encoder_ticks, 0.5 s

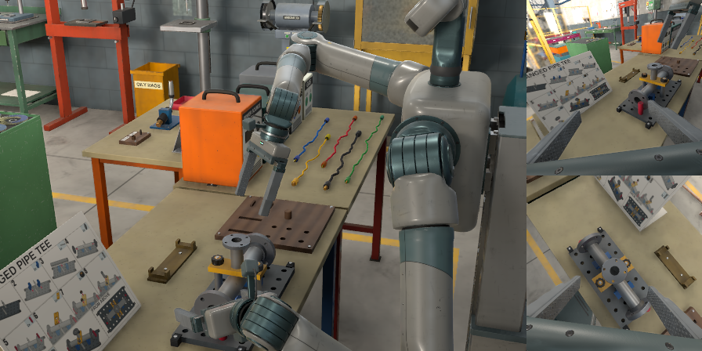R joints 99 28 -101 129 -106 69 60, 500 -19 278, 25 24 -94, 70 -71 0, 128. L joints -13 30 49 123 -84 88 -44, 428 425 261, 65 -65 -41, -71 -71 0, 128. Torso joints 846. Base. Camera -8 1430 986, 29 -88 -38, -95 -31 -1
3178,2371,894,3521,841,2829,2735,128,1897,2390,2601,3452,1096,3051,1544,128,846,0,0,2048

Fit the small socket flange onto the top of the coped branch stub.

done
